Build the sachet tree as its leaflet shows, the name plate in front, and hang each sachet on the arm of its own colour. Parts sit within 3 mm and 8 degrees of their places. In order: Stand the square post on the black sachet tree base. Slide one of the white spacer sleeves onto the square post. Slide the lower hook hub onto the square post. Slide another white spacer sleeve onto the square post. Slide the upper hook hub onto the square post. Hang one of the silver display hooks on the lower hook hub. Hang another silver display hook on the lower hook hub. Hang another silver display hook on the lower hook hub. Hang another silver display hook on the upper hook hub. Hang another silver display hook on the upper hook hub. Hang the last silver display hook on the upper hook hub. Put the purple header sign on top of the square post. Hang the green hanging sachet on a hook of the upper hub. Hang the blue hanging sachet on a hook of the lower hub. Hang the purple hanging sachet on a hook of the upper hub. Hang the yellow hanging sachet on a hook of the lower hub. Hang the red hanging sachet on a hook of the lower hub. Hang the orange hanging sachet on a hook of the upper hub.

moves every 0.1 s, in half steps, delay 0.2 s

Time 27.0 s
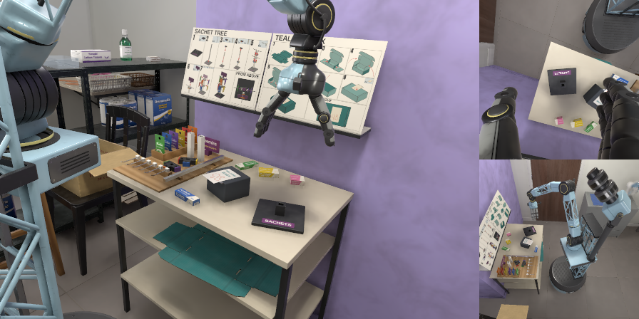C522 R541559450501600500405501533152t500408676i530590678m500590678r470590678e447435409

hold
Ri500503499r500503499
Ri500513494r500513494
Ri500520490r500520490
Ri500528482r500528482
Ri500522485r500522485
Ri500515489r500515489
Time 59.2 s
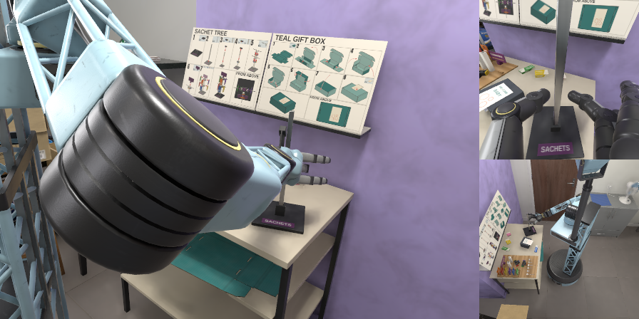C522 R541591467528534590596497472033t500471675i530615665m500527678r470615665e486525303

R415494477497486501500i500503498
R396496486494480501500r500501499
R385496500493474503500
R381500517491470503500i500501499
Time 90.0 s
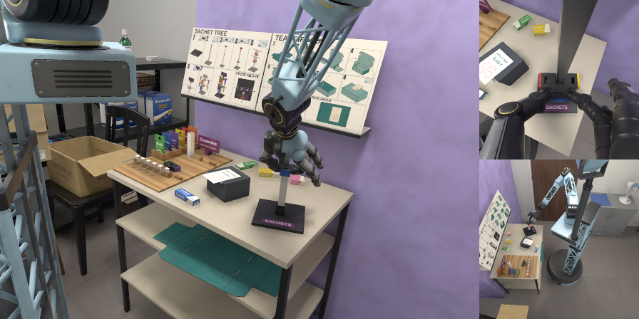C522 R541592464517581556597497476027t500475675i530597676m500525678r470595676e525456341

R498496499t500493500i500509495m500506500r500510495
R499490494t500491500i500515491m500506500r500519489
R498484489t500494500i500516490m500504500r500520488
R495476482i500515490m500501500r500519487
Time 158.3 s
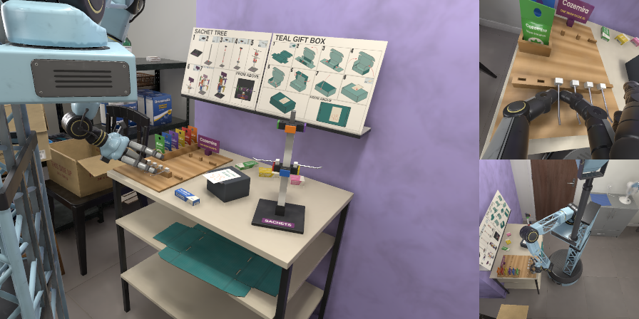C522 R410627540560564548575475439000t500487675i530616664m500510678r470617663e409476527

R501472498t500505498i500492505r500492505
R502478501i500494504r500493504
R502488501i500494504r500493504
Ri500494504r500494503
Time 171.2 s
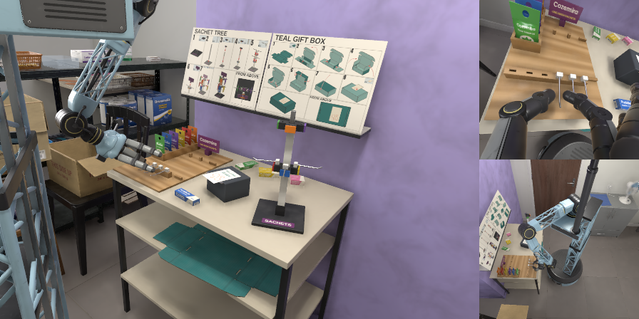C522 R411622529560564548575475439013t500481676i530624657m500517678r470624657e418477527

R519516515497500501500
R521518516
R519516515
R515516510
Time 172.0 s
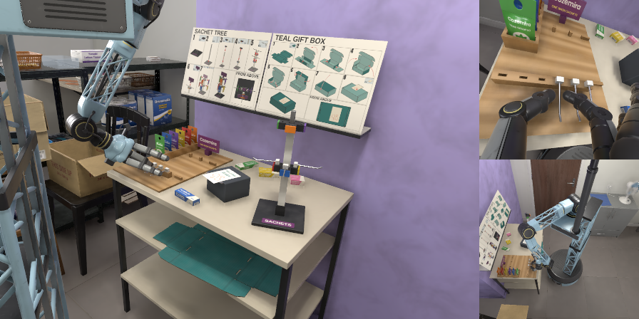C522 R417627534560564547575475439013t500481676i530624657m500517678r470624657e422480527

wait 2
Rt500503500m500497500
Rt500505500m500496500
Rm500496500
Rt500505500m500495500
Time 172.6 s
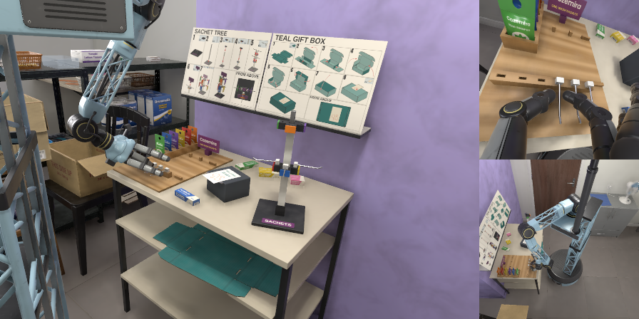C522 R417628534560565547575475439010t500482676i530624657m500516678r470624657e422480527

Rt500505500m500495500
Rm500495500
Rt500501500m500498499
Rt500503498i500498502m500494497r500497503
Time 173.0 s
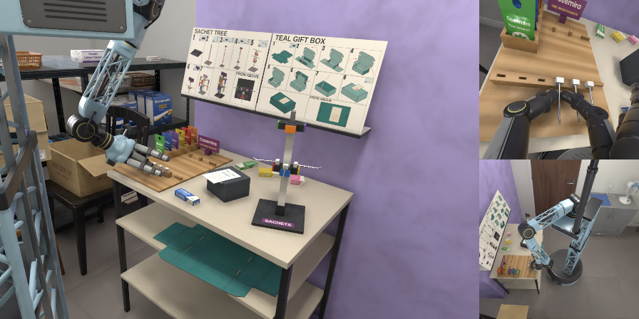C522 R417628534560565547575475439001t500487676i530624657m500512678r470624657e422480527

Rt500504498i500495505m500492496r500493506
Rt500505498i500493506m500492497r500493506
Ri500492506r500492506
Ri500492506r500492506
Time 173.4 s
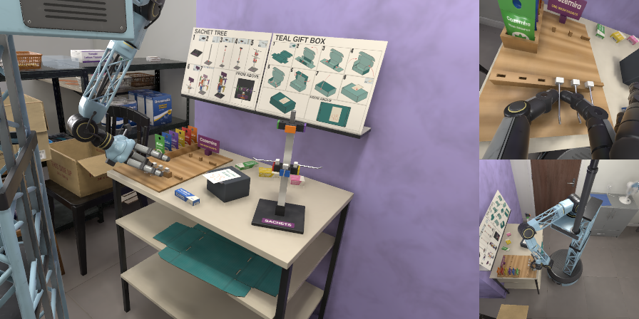C522 R417628534560565547575475439000t500487676i530622659m500511678r470620661e422480527

R500494500i500492506r500492506
R500488500i500492505r500492505
R500478500i500492505r500492505
R500470500i500492505
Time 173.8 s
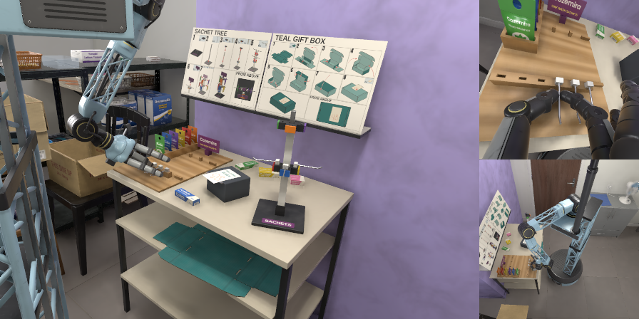C522 R417627534560565547575475439000t500488676i530612667m500511678r470611668e422480527

R509462494500502500500i500493504r500494503
R524458485500506500500i500494504
R545452472500510500500r500496502
R563442463500514500500
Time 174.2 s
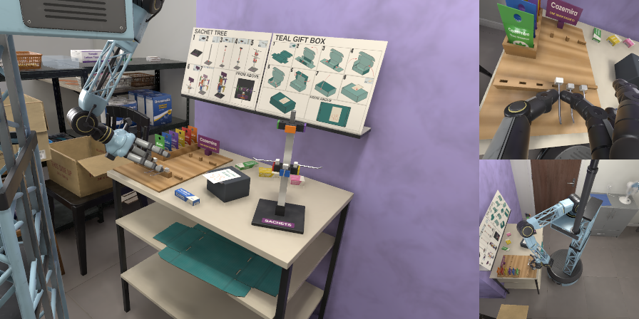C522 R418621533560565547575475439000t500488676i530603672m500511678r470603672e424475527

R578434456500518500500
R587430452500522500500
R592428448498524499500e570432489
R595426448498526499500
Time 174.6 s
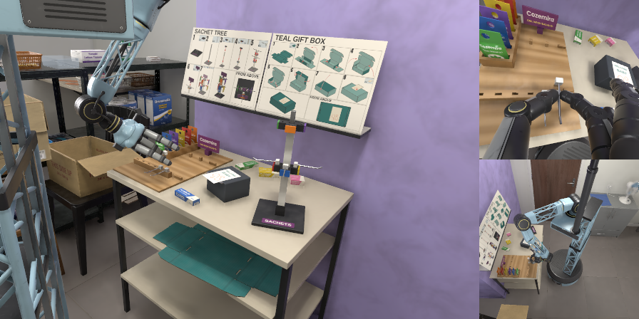C522 R431609526564565541569475432000t500488676i530601674m500511678r470601673e434465527

R595424448498526499500
R598426447498528499500
R600428447498528499500
R599428448498530499500
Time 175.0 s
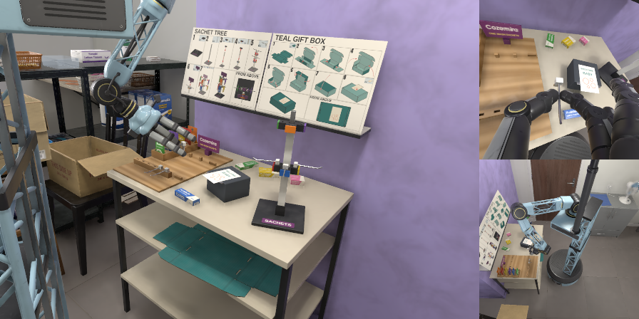C522 R450594515570566529556475421000t500488676i530600674m500511678r470600674e450450524

R599428448498530499500
R599430448497532501500
R601430449497534501500
R601432452497536501500
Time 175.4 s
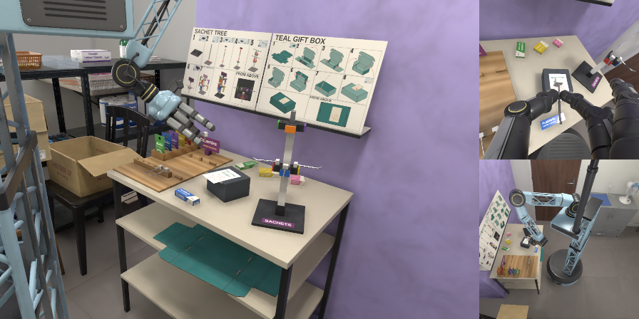C522 R470580504574566514540475412000t500488676i530600674m500511678r470600674e467434516

R603432451497536501500
R604434452497538501500
R605434450499542502500
R604436449499544502500
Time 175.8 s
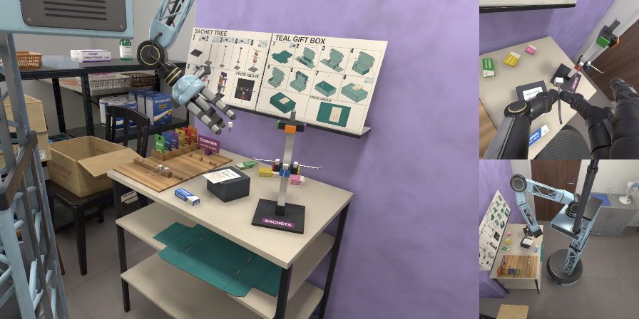C522 R491566494574567495518474405000t500488676i530600674m500511678r470600674e482415502

R599440448499544502500
R590446445499542502500
R570456453499534502500
R544472467500522500500
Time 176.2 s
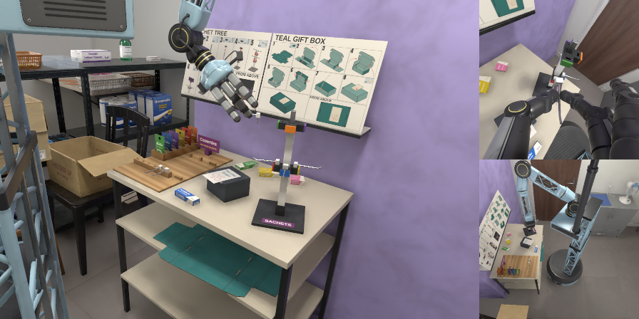C522 R511554483568568473489473404000t500488676i530600674m500511678r470600674e493398484

R521486483498510499500
R506494494
R501498498
R501500498
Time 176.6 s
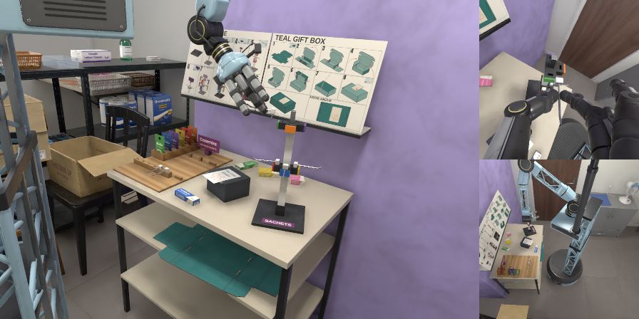C522 R519549476564568464476473407000t500488676i530600674m500511678r470600674e497391474

hold
hold
hold
R503500502
R511500502498500499500
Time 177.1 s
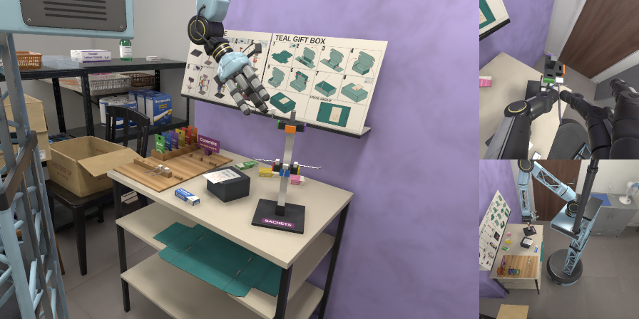C522 R519549476564568464476473407000t500488676i530600674m500511678r470600674e497391474

R523502506498502496500
R532504509496502495500
R531506508496502495500
R524508507496500495500
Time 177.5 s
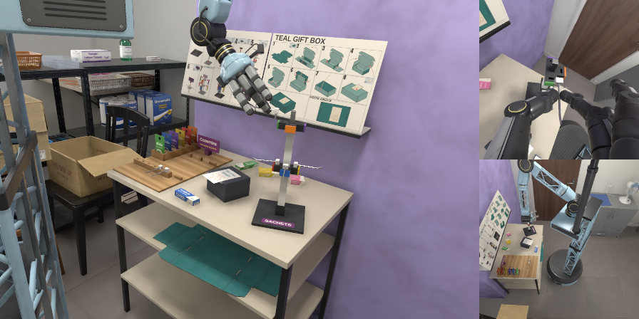C522 R522549477565567463475472407000t500488676i530600674m500511678r470600674e497392474

R512512503
R506512502
R500510500
R501506498
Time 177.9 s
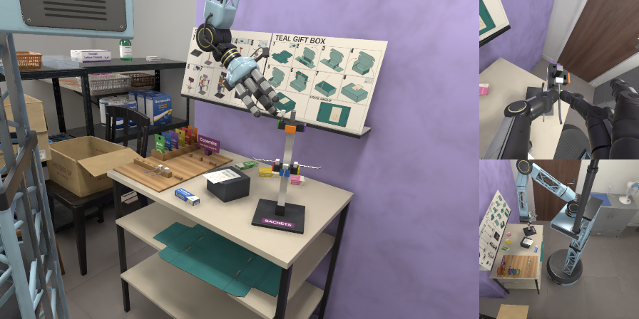C522 R527551478566564461474470408000t500488676i530600674m500511678r470600674e498396476

hold
hold
R498500499
hold
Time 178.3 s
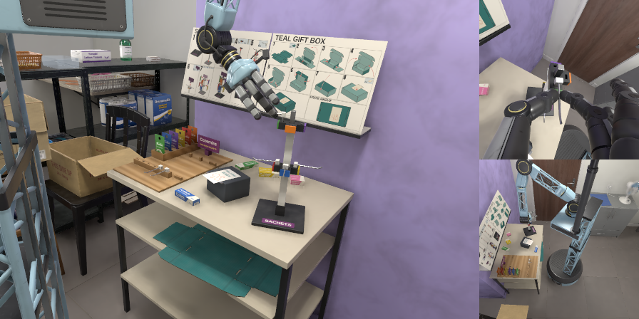C522 R527552478566564461474471408000t500488676i530600674m500511678r470600674e499397477

hold
R500502500
R500506500
R501512498
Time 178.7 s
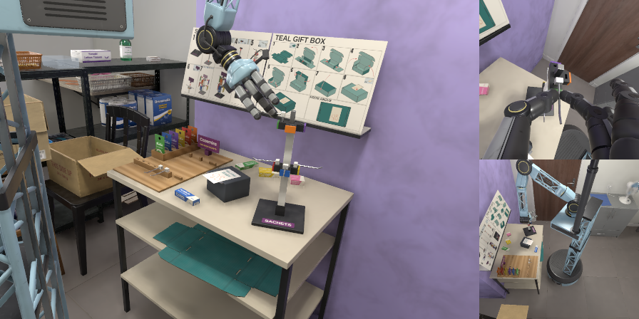C522 R527552478566564461474471408000t500488676i530600674m500511678r470600674e499397477

R501516498
R501514498
R500510500
hold
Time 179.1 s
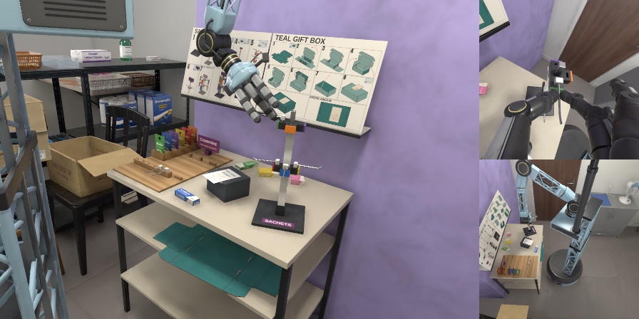C522 R527555478566564461474470408000t500488676i530600674m500511678r470600674e499399478

hold
hold
Rt500502499m500496499
Rt500501500m500499500
Rt500499500m500501500
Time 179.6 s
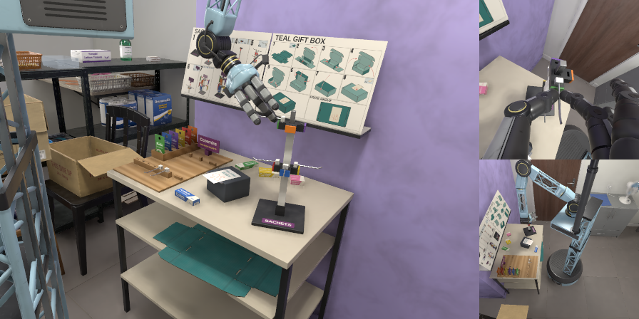C522 R527555478566564461474470408000t500488676i530600674m500511678r470600674e500400478

Rt500499500
Rt500498500m500501500
hold
Rt500495500i500502499m500505500r500502499
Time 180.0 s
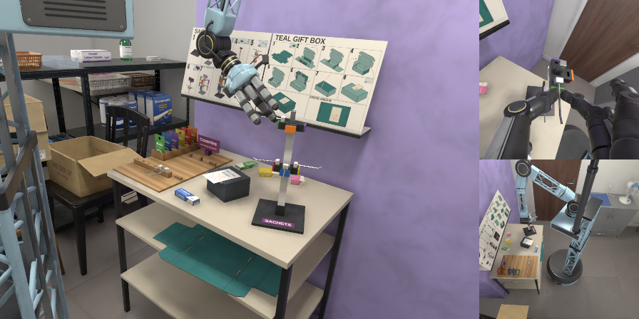C522 R527555478566564461474471408002t500487676i530600674m500512679r470600674e500400478

R497498501i500513492r500513493
R492492504i500516490m500504500r500516490
R487486508i500515490r500515489
R481480511i500512490r500511491
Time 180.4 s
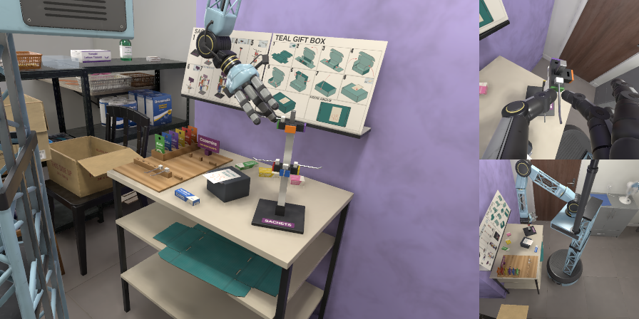C522 R527555478566564461474471408009t500483676i530603672m500515678r470604672e500400478

R473476516i500509493r500512490
R457474522500498500500i500507494
R440480529500492500500r500505496
R421498536500484500500r500502498
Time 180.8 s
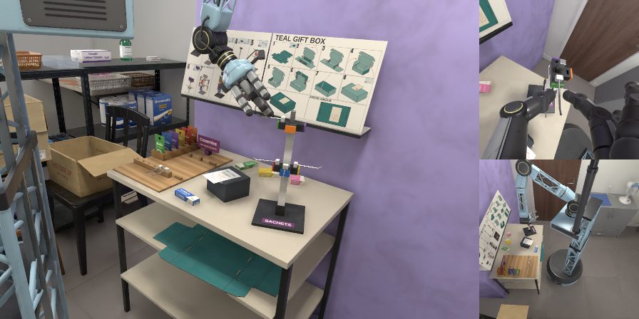C522 R523552481566564461474471408012t500481676i530620660m500517679r470619662e497397479

R407520539501476498500
R397542539501470498500
R394556540500466500500e453566577
R396564537500464500500
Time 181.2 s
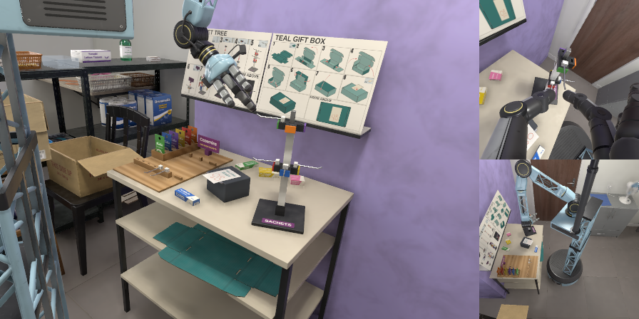C522 R508551487570564468484471406012t500481676i530624657m500517679r470624658e489397486

R399570536502462501500
R400572534503460499500
R402576536503460499500
R403578534502460501500
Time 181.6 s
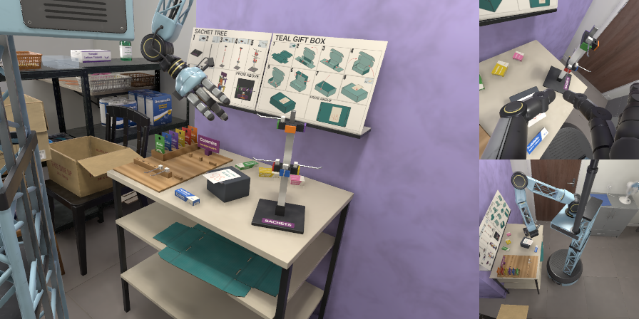C522 R488563496576564487507472404012t500481676i530624657m500517679r470624657e478412502

R406578533503460502500
R408580533503460502500
R409580536502462501500
R408580537502464501500
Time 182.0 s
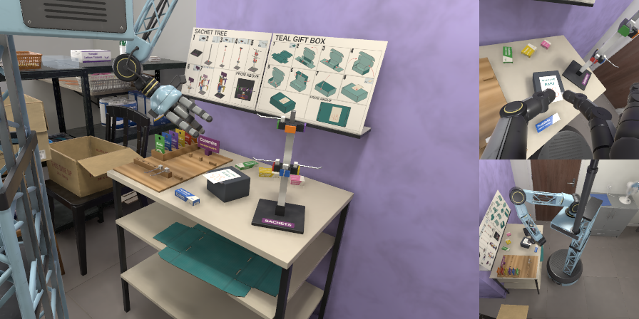C522 R468579503576564508533473410012t500481676i530624657m500517679r470624657e463431516

R408580537503464502500
R409580536503466502500
R409580536502468501500
R408578537502472501500
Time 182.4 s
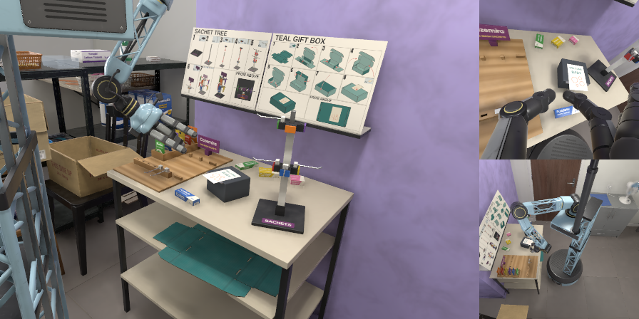C522 R449595511572564528555474420012t500481676i530624657m500517679r470624657e446450525

R410576538501474503500
R413572536501478503500
R424564531501482503500
R447544522502488501500
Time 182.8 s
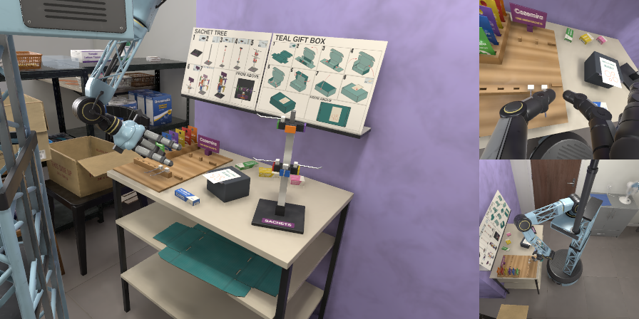C522 R431611519564564542569474433012t500481676i530624657m500517679r470624657e430466528

R471524512
R491508503
R497502501501498503500
hold
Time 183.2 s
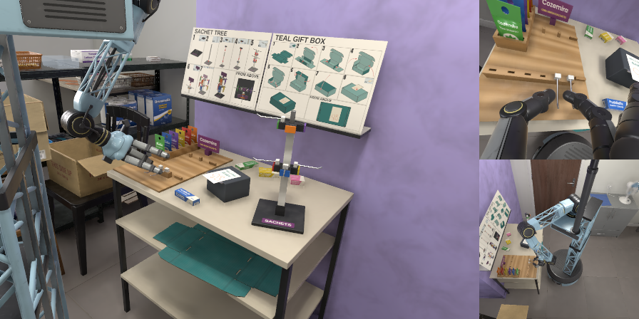C522 R419621524561564548575475439012t500481676i530624657m500517679r470624657e420476527

hold
hold
R503502502
R506506506
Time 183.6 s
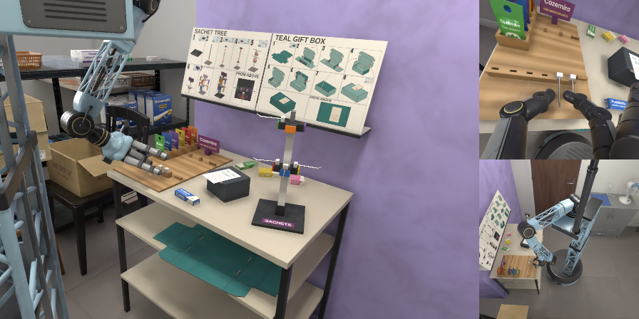C522 R419621524560564548576476439012t500481676i530624657m500517679r470624657e421476527

R512512511498502499500
R517518514
R520520513
R518520512499500502500
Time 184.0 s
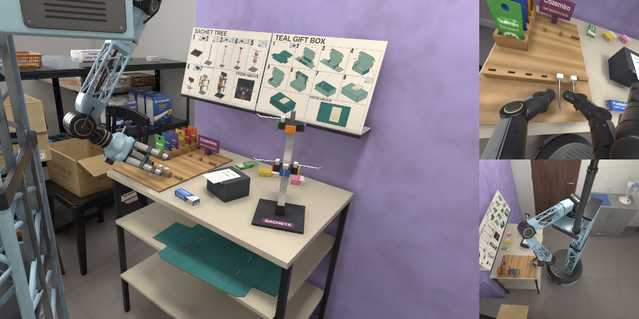C522 R420623526560564547575475439012t500481676i530624657m500517679r470624657e421476527

R517516511
R513512509
R508508506
R503504502
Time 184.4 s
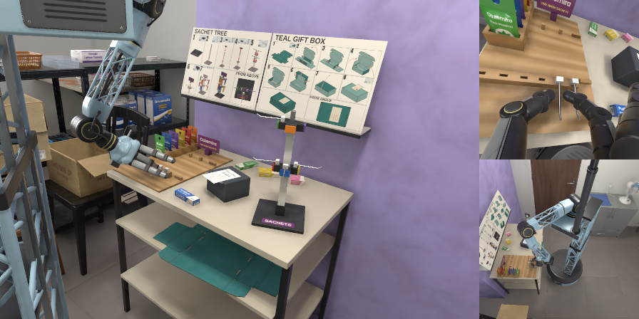C522 R424627528560565547575475439012t500481676i530624657m500517679r470624657e424478527

R502502501
hold
hold
hold
Rt500504500m500495500
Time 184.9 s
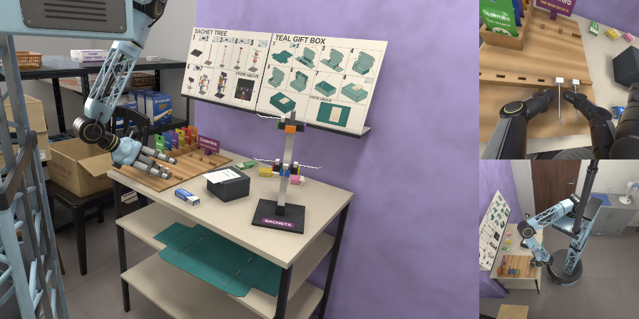C522 R425628529560565547575475439012t500481676i530624657m500517679r470624657e425479527

Rt500505500m500494500
Rt500505500m500494500
Rt500505500m500494500
Rt500505500m500494500
Rt500501500m500497499
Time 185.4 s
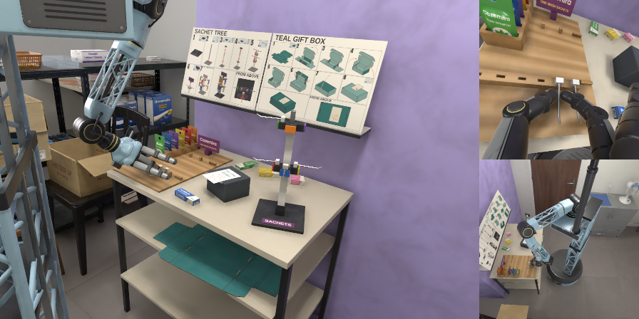C522 R425628529560565547575475439003t500486676i530624657m500512679r470624657e425479527

Rt500503498i500498502m500493496r500498502
Rt500504497i500493506m500491495r500493506
hold
Rt500506498i500492506m500491497r500492506
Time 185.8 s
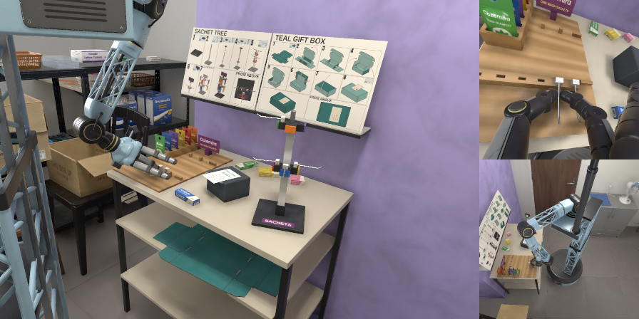C522 R425627529560565547575475439000t500486676i530624658m500510678r470624658e425479527

R498494499i500492506r500492506
R498488499i500492506m500492497r500492506
R500478500i500492505r500492505
R501470498i500493504m500491496r500493505
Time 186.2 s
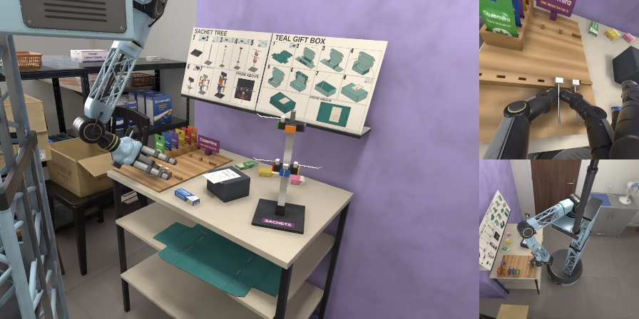C522 R425627529560565547575475439000t500487676i530614666m500510679r470614666e425479527

R509460497500498500500
R528456494500492500500i500494503r500495503
R552448491500486500500i500494503r500499501e525444502
R570438484500482500500
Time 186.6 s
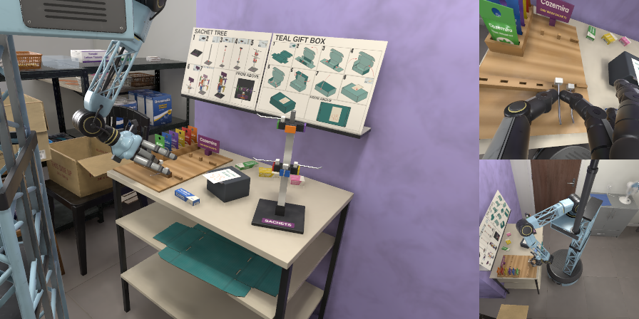C522 R426620529559565548576475440000t500487676i530606671m500510679r470607671e426474527

R584426482500478500500
R595418479500474500500r500504497
R604416478500472500500
R606416477500470500500e565412481
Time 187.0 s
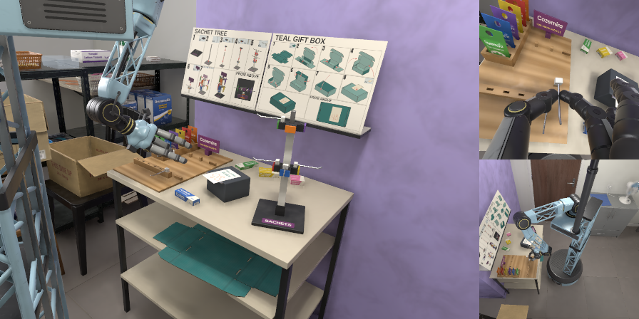C522 R440608526552565555583475451000t500487676i530600673m500510679r470607671e433460527

R606418477501470498500r500499500
R606418474501468498500r500497502
R607420473500468500500r500496503
R609420474500466500500r500495503e580414455
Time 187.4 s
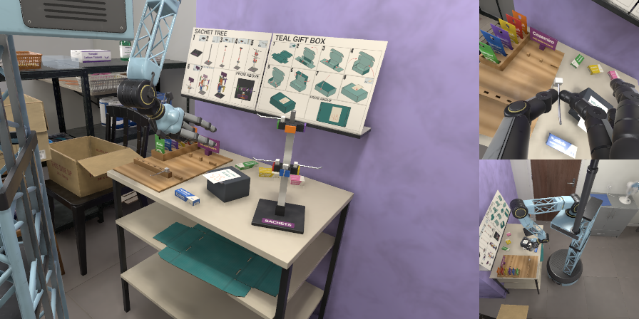C522 R460591522539565565592475469000t500487676i530600673m500510679r470608669e447442524

R609422474500466500500r500498501e577418450
R603428475500464500500r500501499e574424446
R602432474500464500500r500500499e576428440
R602436474500464500500e570434438
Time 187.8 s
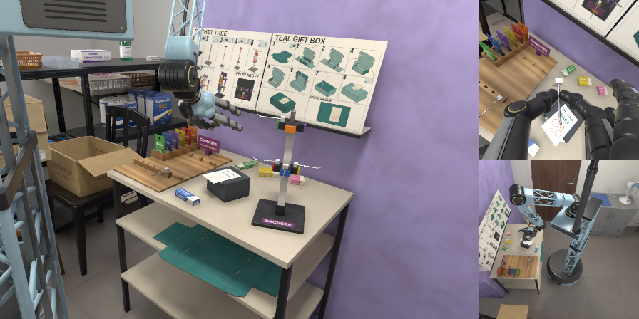C522 R481575517523566572596475492000t500487676i530600673m500510679r470604672e463426515

R600436473500464500500r500497501e563438438
R599438474500464500500r500496502e557446440
R600440473500462500500e553454442
R604442471500460500500e554466445
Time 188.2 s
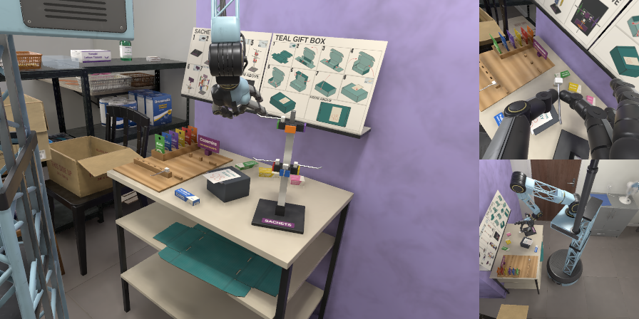C522 R500562511505566575595474516000t500487676i530600673m500510679r470603672e476412503

R606446467500456500500e553480449
R611448463500452500500e557496454
R615452457500448500500e559510458
R618458449500444500500e569532462
